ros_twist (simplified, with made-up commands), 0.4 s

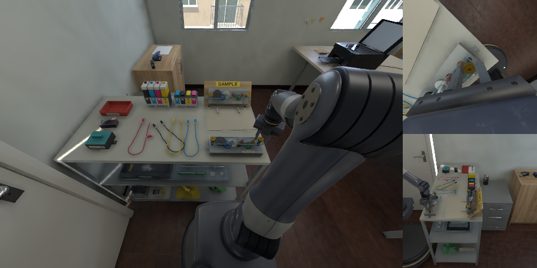R 417 -137 81, 0 0 -100, -54 -84 0, 33. Base. Head 0 50. Camera 18 153 594, 64 0 -77, 0 -100 0

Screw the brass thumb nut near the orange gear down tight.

twist: {linear: {x: 0.001, y: -0.001, z: 0.002}, angular: {x: 0.00, y: 0.01, z: -0.24}}
gripper: {position: 0.033}
cmd_vel: {linear: {x: 0.000, y: 0.000}, angular: {z: 0.000}}
head: {pan: 0.00, tilt: 0.00}
